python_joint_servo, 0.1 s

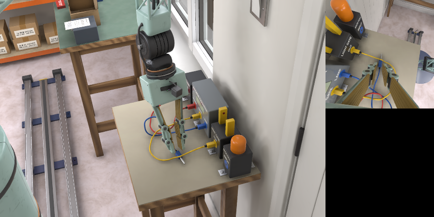R joints 64 60 122 98 -16 9, 203 -562 841, -29 -5 -96, -18 98 0, 21. Torso joints 326. Camera -681 -359 1758, 75 -15 -65, -25 -97 -7
arm.servo_j([1.111, 1.054, 2.137, 1.703, -0.288, 0.153])
arm.gripper.move(0.021)
torso.move(0.326)

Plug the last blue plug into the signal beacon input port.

arm.servo_j([1.117, 1.070, 2.135, 1.634, -0.285, 0.217])
